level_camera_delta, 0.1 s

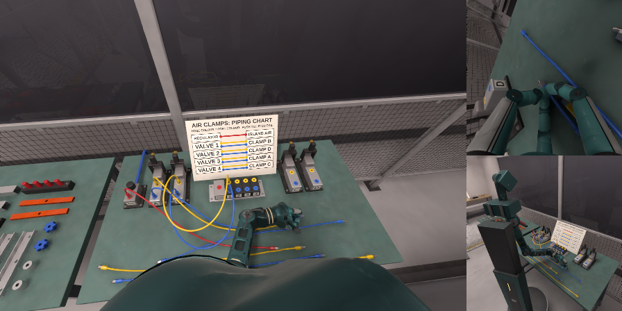R 276 790 303, 77 62 17, -60 79 -13, 0, tips 0 0 147, 10 6 151, -10 6 150. Base. Head -34 51. Camera 809, 0 78 63, 100 0 0

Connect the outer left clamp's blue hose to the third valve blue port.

R500486501500500500536t500521482i465480468m534481469 B500500500
